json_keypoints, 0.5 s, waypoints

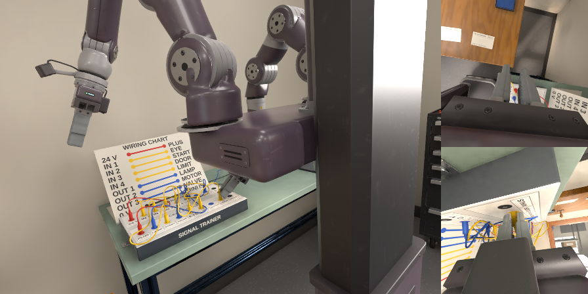R 351 -6 887, 15 75 -65, -98 18 -2, 11. L 304 407 1178, 0 43 -90, 100 1 0, 18. Base. Camera -330 429 1240, 81 -54 -22, -57 -81 -12
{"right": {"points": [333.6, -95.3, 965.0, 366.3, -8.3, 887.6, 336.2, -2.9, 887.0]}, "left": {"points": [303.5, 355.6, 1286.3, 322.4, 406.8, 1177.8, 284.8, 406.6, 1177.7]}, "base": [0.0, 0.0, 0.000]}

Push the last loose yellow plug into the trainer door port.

{"right": {"points": [333.0, -94.5, 964.5, 373.2, -9.2, 886.9, 328.4, -1.1, 885.9]}, "left": {"points": [302.8, 355.6, 1286.5, 322.2, 406.7, 1178.0, 284.6, 406.9, 1177.9]}}
